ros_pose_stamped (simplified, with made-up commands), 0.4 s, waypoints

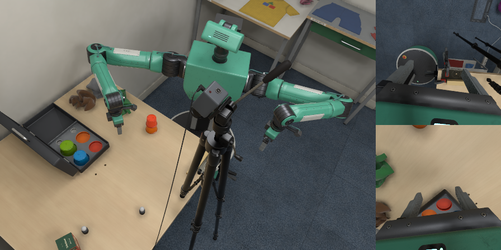R 445 -434 153, 0 -1 -100, 82 58 -1, 75. L 408 318 291, -1 0 -100, 89 -46 0, 110. Base. Camera 1243 -15 1418, -58 -4 -81, -22 97 11
right_pose: {position: {x: 0.4446, y: -0.4338, z: 0.1525}, orientation: {x: 0.460, y: 0.888, z: -0.006, w: 0.003}}
right_gripper: {position: 0.0752}
left_pose: {position: {x: 0.4082, y: 0.3179, z: 0.2910}, orientation: {x: 0.855, y: 0.519, z: -0.004, w: 0.000}}
left_gripper: {position: 0.1100}
base: {forward: 0.0000, left: 0.0000, turn_left: 0.000}

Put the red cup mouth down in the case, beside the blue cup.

right_pose: {position: {x: 0.3794, y: -0.3148, z: 0.1537}, orientation: {x: 0.515, y: 0.857, z: -0.004, w: -0.001}}
left_pose: {position: {x: 0.4083, y: 0.3184, z: 0.2907}, orientation: {x: 0.855, y: 0.519, z: -0.003, w: 0.000}}
